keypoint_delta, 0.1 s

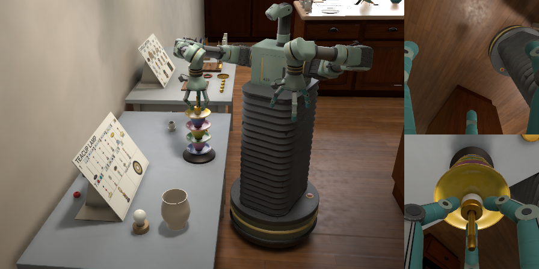R -41 703 1612, 0 100 0, 92 0 39, 38, tips 0 -27 146, 23 14 146, -23 14 146. L 336 633 1404, 0 100 0, -82 0 57, 142, tips 0 82 147, 71 -41 147, -71 -41 147. Base. Camera 1704, -1 47 89, 100 3 0

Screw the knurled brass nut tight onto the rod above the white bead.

R500500500522500469479500531t500500500i500500500m500500500 L500500500500500500500500500 B500500500
